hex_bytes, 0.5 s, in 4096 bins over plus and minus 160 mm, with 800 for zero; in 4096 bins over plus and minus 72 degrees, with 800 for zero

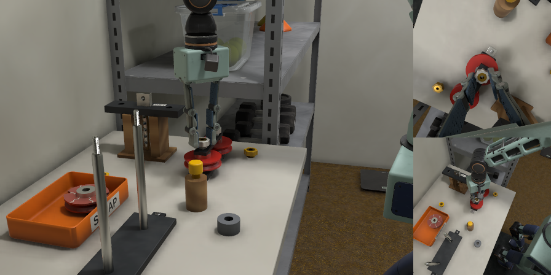R -13 319 900, -1 100 0, -87 -1 -49, 28. Base. Camera 405, 0 34 94, 100 1 0

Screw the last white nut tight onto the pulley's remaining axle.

800800800804801E3CDAF800800800
